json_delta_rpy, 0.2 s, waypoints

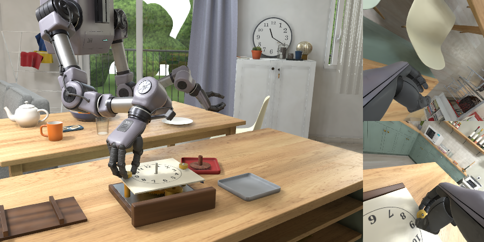R 490 -561 947, 0 0 -100, -33 -94 0, 21, tips 16 28 125, 22 63 126, 5 64 125, -12 43 56, -28 40 51. L 558 308 999, 84 55 4, -3 -2 100, 17, tips 15 -31 124, 22 -62 125, 5 -63 125, -12 -63 121, -32 -64 109. Base. Camera 891 -1374 1301, -29 93 -23, 95 31 2

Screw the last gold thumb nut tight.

{"right": {"position": {"x": -1.4, "y": 0.2, "z": -1.0}, "rotation": {"roll": 0.0, "pitch": 0.0, "yaw": 28.5}, "grip": 0.23, "thumb": {"thumb_x": -0.5, "thumb_y": -0.4, "thumb_z": 0.1}, "index": {"index_x": 0.0, "index_y": 2.0, "index_z": 0.0}, "middle": {"middle_x": 0.0, "middle_y": 0.7, "middle_z": 0.2}, "ring": {"ring_x": 0.1, "ring_y": 0.1, "ring_z": 0.0}, "little": {"little_x": 0.4, "little_y": -0.7, "little_z": 0.5}}, "left": {"position": {"x": -0.8, "y": -0.2, "z": -0.4}, "thumb": {"thumb_x": 0.0, "thumb_y": 0.3, "thumb_z": 0.0}, "index": {"index_x": -0.4, "index_y": 0.0, "index_z": 0.0}, "middle": {"middle_x": 0.0, "middle_y": -0.8, "middle_z": -0.3}, "ring": {"ring_x": 0.3, "ring_y": 0.1, "ring_z": 0.0}, "little": {"little_x": -0.3, "little_y": 0.6, "little_z": -0.6}}}
